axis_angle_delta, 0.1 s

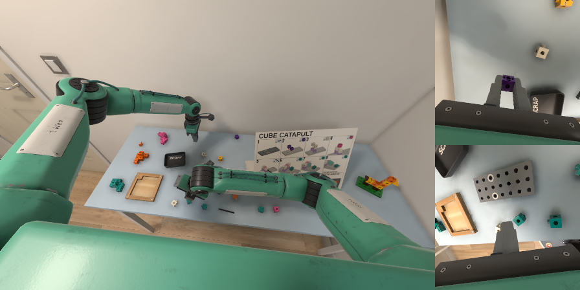R 383 158 861, 14 38 -92, -16 -90 -40, 0. L 694 190 854, 0 0 -100, -100 3 0, 19. Base. Head 6 50. Camera 133 10 1488, 64 7 -77, 11 -99 0

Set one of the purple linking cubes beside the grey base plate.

right position: -0.1 0.0 0.0; rotation: -0.95 0.30 0.00 0.3
left position: -2.0 -0.5 0.6; rotation: 0.00 0.00 -1.00 17.0; gripper: 0.0
base: 0.0 0.0 0.0
